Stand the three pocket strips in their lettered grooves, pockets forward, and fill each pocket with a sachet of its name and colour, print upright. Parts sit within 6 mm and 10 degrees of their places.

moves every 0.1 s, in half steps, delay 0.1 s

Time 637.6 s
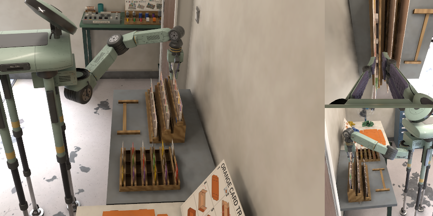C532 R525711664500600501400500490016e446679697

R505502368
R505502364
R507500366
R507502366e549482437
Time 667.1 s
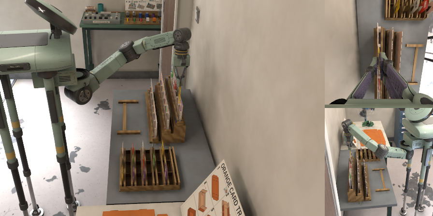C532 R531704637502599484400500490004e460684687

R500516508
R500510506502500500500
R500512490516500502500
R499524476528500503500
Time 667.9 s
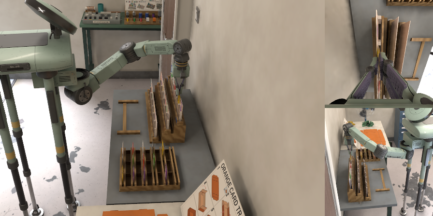C532 R531716634500600500400500490004e463685685

hold
hold
hold
hold
R500500500500500500510
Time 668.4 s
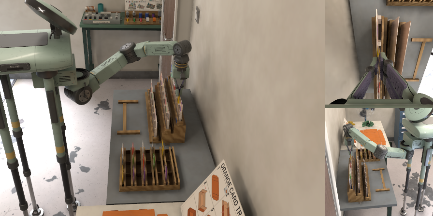C532 R531716634500600500400500490004e463685685

hold
hold
hold
hold
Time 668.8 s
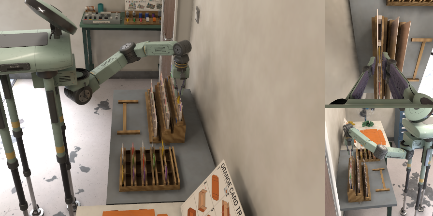C532 R531716634500600500400500490016e463685685

hold
R496490482
R489474448
R480470412
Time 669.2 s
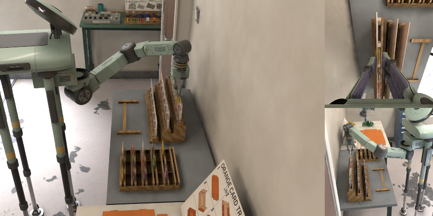C532 R530713629500600500400500490016e464684683

R473486391
R471502383
R471510377
R475516379
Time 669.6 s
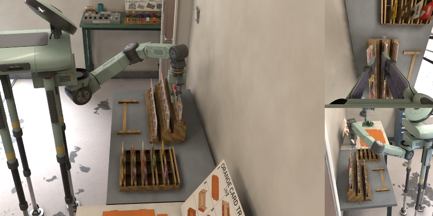C532 R524712605500600501400500490016e470680671

R477524377
R483532382
R487538384
R489542382
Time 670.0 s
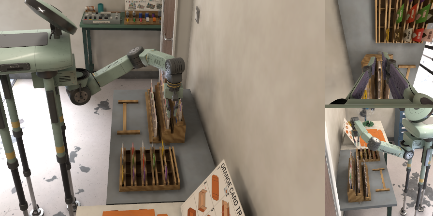C532 R520719579500600501400500490016e477681655

R489544382
R489542384
R489542382
R489544384
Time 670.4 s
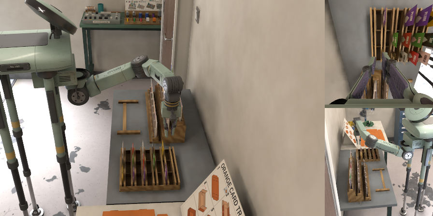C532 R517728553500600501400500490016e483685634

R491546382
R494548394
R496554418
R499546446
